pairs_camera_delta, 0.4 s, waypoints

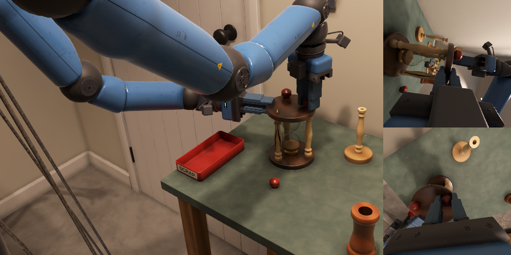R 278 -62 1086, 12 84 53, 52 40 -76, 24. L 193 -55 1142, 89 14 -43, -12 -84 -52, 13. Base. Camera 718, -12 -84 -52

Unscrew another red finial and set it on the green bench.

R: position x=+0 y=-2 z=-1 rotation rx=-0.6 ry=-4.7 rz=-2.9 grip=-24 | L: position x=+0 y=+0 z=+0 rotation rx=-0.2 ry=+0.0 rz=+0.1 grip=-13 | base forward=+0 left=+0 turn_left=+0.0
